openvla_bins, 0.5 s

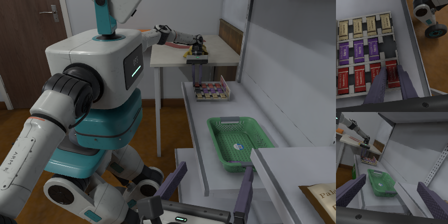R 92 122 468, 45 -38 81, 87 -3 -50, 128. L 181 -183 1434, 1 100 6, -100 1 1, 27. Base. Camera 589, -1 -87 -50

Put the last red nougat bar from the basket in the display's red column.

128 128 128 128 128 128 255 127 134 132 128 128 128 84 128 128 128
